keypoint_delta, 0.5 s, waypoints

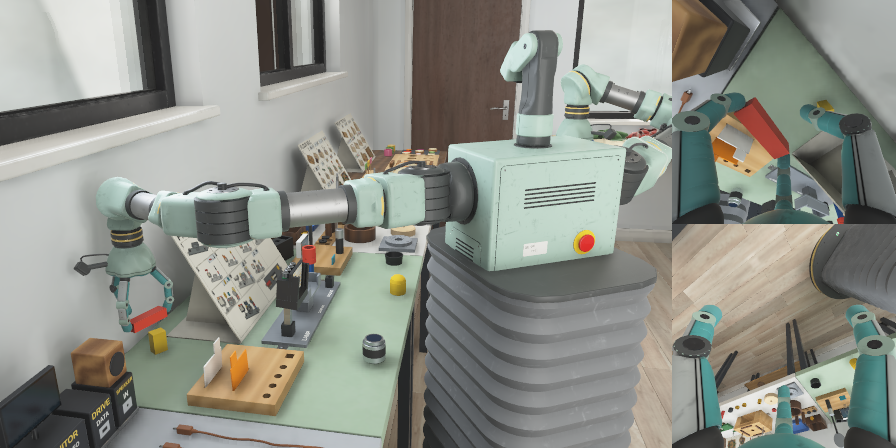R 621 351 1520, 0 100 0, -96 0 -29, 142, tips 0 -82 147, 71 41 147, -71 41 147. L -419 518 1075, -1 100 0, -86 0 51, 80, tips 0 29 147, 49 -28 147, -50 -29 147. Base. Camera 670, -1 30 95, 100 2 0

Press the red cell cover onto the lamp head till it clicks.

R500500500500501500500500500i500500500 L500459501507500494495499502t500489500i500500500m500500500 B500500500
